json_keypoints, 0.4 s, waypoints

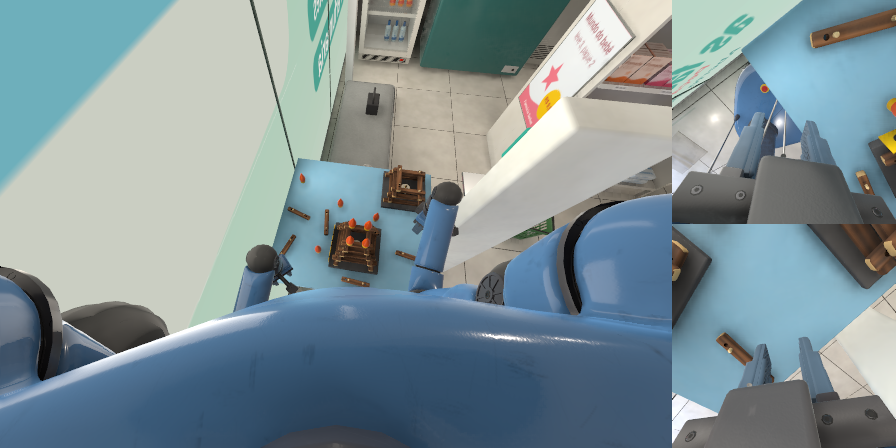R 392 -355 96, 0 0 -100, 59 -81 0, 33. L 265 161 84, 0 0 -100, 50 -86 0, 42. Base. Camera 90 -7 860, 41 -5 -91, -11 -99 0
{"right": {"points": [391.8, -354.6, 215.9, 376.5, -333.3, 95.9, 407.8, -376.1, 96.0]}, "left": {"points": [264.8, 160.8, 204.3, 280.7, 134.4, 84.3, 249.5, 188.0, 84.4]}, "base": [0.0, 0.0, 0.000]}

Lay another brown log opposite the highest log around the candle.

{"right": {"points": [392.1, -354.4, 215.9, 376.7, -333.0, 95.9, 407.9, -375.8, 95.9]}, "left": {"points": [265.1, 160.6, 203.7, 281.0, 134.2, 83.6, 249.8, 187.8, 83.7]}, "base": [1.5, 0.5, -0.098]}
